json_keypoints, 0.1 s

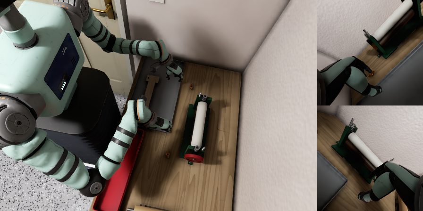R 426 -36 919, 0 3 -100, 100 -4 0, 30, tips 12 10 105, 13 67 105, 6 37 62. L 438 244 893, -1 -3 -100, -100 4 0, 28, tips 13 -11 105, 13 -67 105, 5 -37 62. Base. Camera 454 -355 1795, -7 44 -90, 98 19 2
{"right": {"points": [426.4, -39.5, 1038.7, 401.5, -35.4, 918.8, 451.0, -37.4, 918.7], "thumb": [12.4, 9.7, 104.8], "index": [12.5, 66.9, 105.2], "middle": [5.5, 37.0, 62.0]}, "left": {"points": [438.5, 247.5, 1013.4, 413.8, 244.6, 893.6, 461.6, 242.6, 893.3], "thumb": [12.6, -11.2, 104.7], "index": [12.7, -66.7, 105.2], "middle": [5.1, -36.7, 62.2]}, "base": [0.0, 0.0, 0.000]}

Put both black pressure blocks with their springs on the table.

{"right": {"points": [465.4, -61.5, 1065.1, 443.0, -56.1, 945.1, 489.4, -58.0, 945.3], "thumb": [12.4, 12.7, 104.8], "index": [12.5, 66.1, 105.1], "middle": [5.6, 37.1, 62.0]}, "left": {"points": [478.3, 230.3, 1035.7, 456.9, 225.7, 915.9, 498.5, 223.9, 915.7], "thumb": [12.6, -16.2, 104.7], "index": [12.7, -60.7, 105.2], "middle": [5.6, -36.8, 61.8]}, "base": [0.1, 0.0, 0.000]}
